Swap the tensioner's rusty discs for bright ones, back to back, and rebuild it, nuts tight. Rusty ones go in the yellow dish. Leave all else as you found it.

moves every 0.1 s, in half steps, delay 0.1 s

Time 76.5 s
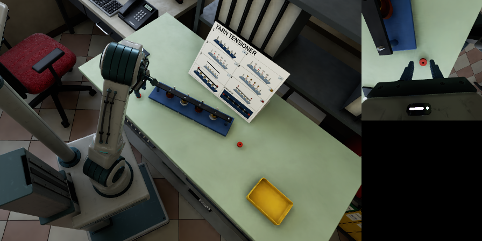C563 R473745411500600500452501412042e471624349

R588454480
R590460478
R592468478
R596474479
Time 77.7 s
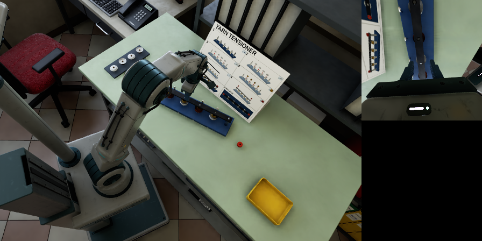C563 R530731397500600500452500412042e489625336

R516528497
R504518498
hold
hold
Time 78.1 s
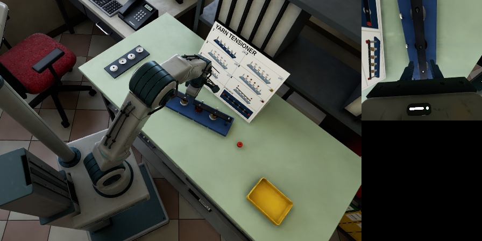C563 R532735397500600500452500412042e491626338

hold
R500510500
R500520498
R500526498
R500522498
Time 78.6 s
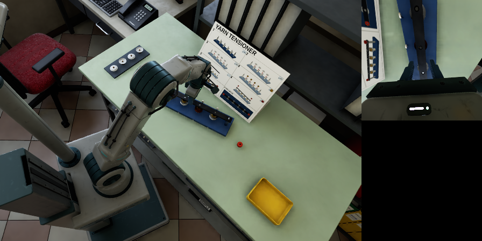C563 R532738397500600500452500412042e493627339

R500512498
hold
hold
R498500500500500500471
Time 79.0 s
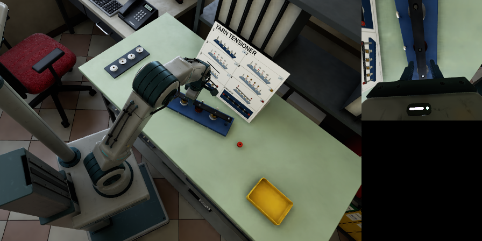C563 R533740397500600500452500412042e493628339

hold
R500500500
hold
hold
hold
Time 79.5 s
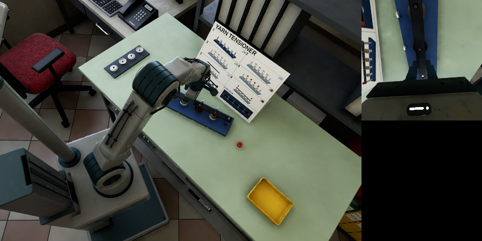C563 R532740397500600500452500412023e493628339

R500474500
R500450498
R497448494
R493468485
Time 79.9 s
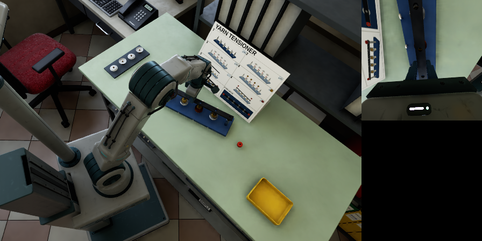C563 R532733396500600500452500412023e490625336

R486502475
R478530460
R473550447
R469562441
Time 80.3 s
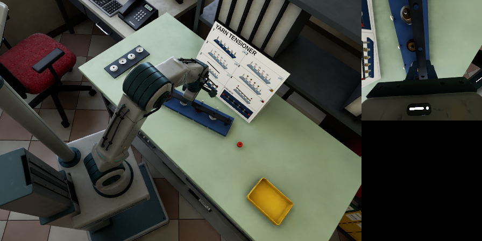C563 R528737388500600500452500412023e488623333

R467568441
R471566445
R479558462
R490550479
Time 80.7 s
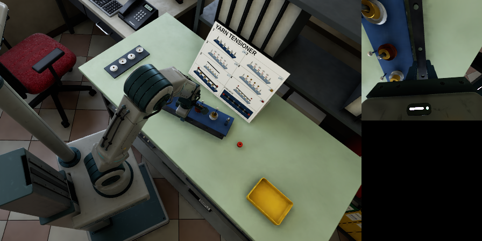C563 R522752377500600500452500412023e490624333

R497538492
R498528498500500500519
R500514500
hold
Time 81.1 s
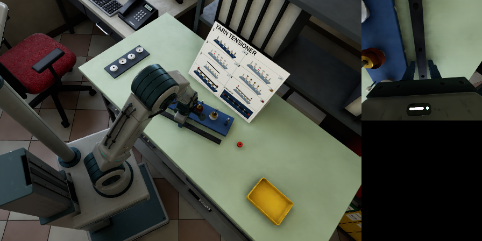C563 R522758376500600500452500412042e493627336

R500500500
hold
hold
R500476500
R500452504500504500497
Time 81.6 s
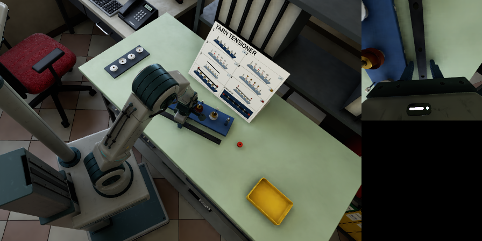C563 R522756376500600500452500412042e492626335

R493438515500530500500
R483442535500560502500
R472452562500578502500
R464460581498586500500
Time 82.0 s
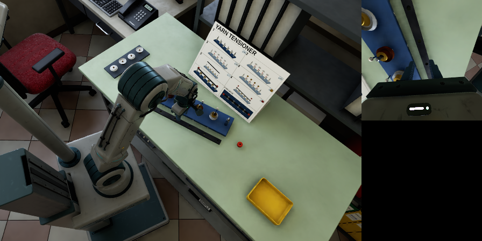C563 R518744384500600501424500435039e484622335

R459466591498588500500
R457466590500588500500
R460470585500584500500
R465476575500578500500
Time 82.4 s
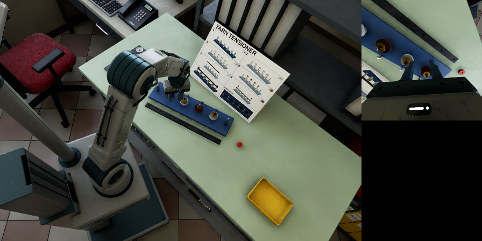C563 R510737403500600500400500494039e477622344

R475500556500570500500
R487522533500558500500
R495526514500534500500
R500516504502512500500
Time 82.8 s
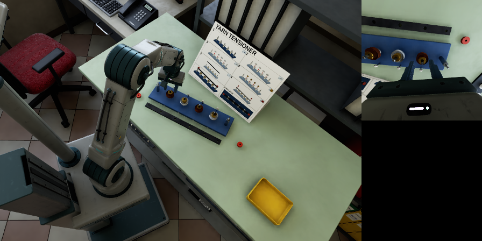C563 R506739411500600499406500534039e475625351

R500508498
hold
R500500500500500500500
hold
R500502500
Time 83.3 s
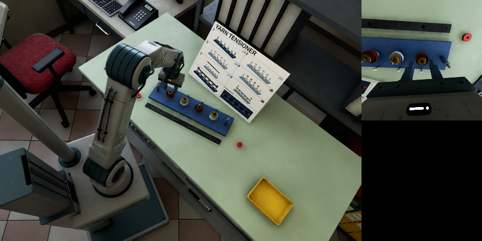C563 R506740411500600500406500535039e475626351

R498510502
R498520502
R498524502
R498524500
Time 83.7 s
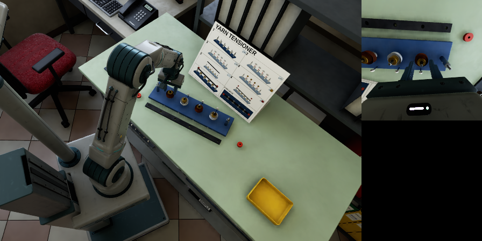C563 R506744411500600500406500535039e476627353

R498516500
hold
hold
R500498500500500500479
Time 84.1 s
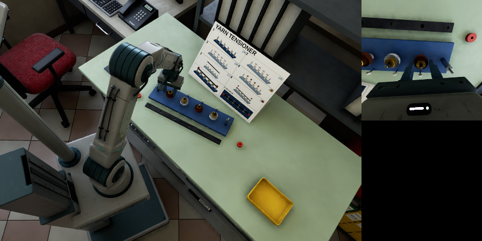C563 R505746411500600500406500535039e476628354

hold
hold
hold
hold
R498500500500500500493
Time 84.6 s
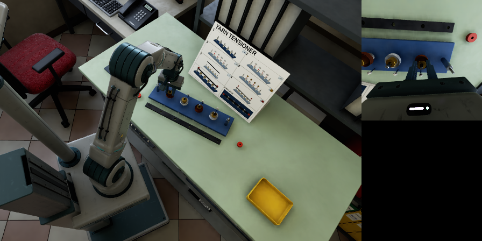C563 R506746411500600500406500535023e476628354

R498500500500500500504
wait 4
R498488500
R498476500
R498468500
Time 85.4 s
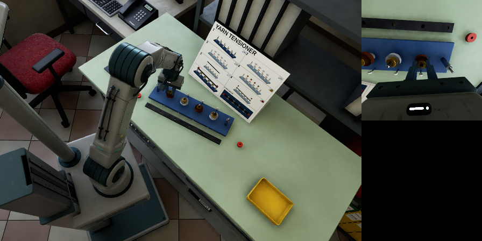C563 R506743411500600500406500535023e476627353

R500470500
R500482500
hold
hold
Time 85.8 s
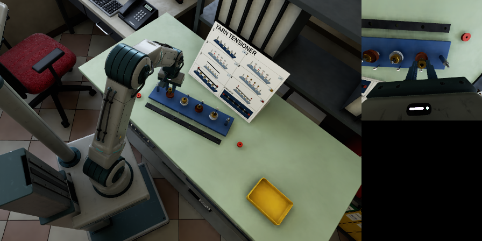C563 R506740411500600500406500535023e475625351

R500484500
R498470498
R488472479
R479492462
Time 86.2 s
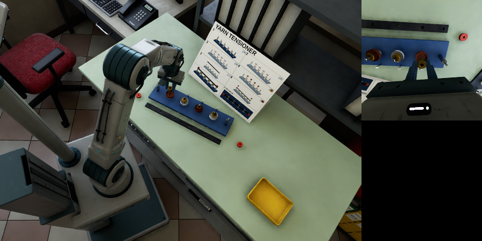C563 R505735410500600500406500535023e473623348

R480526458
R485554466
R492556483
R497540494
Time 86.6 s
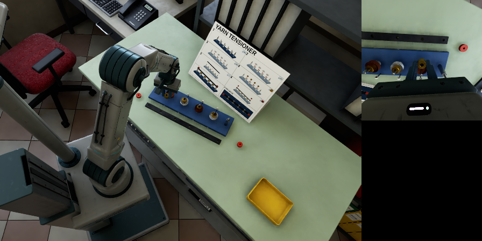C563 R501744403500600500406500535023e473623348

R498530498
R500528500
R500526500
R500524500500500500518
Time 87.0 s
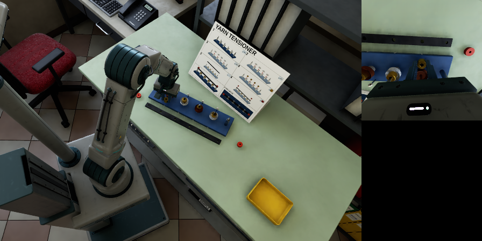C563 R501750403500600500406500535023e475626351

R500514498
hold
R500500500
hold
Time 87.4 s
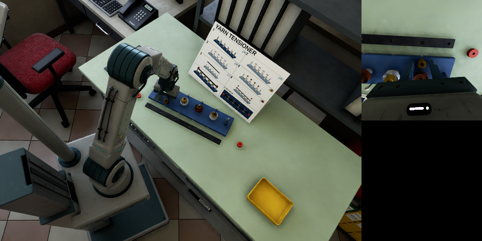C563 R501752403500600500406500535041e476626352

hold
hold
R500488498
R502474502500502500512
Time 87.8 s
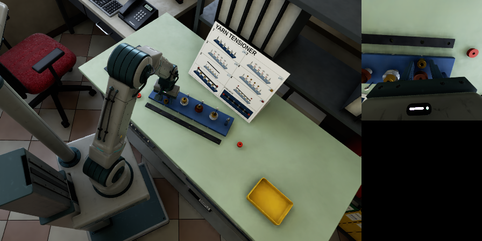C563 R501751403500600500406500535041e475626352

R510454519500508500500
R519448534500516500500
R520468540500518500500e493504513
R519494536500516500500
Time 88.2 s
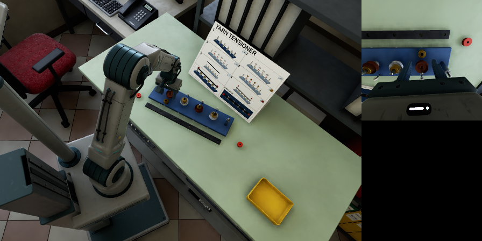C563 R504742408500600500410500543053e474625351

R512510521500510500500
R505512507
R500508498
hold
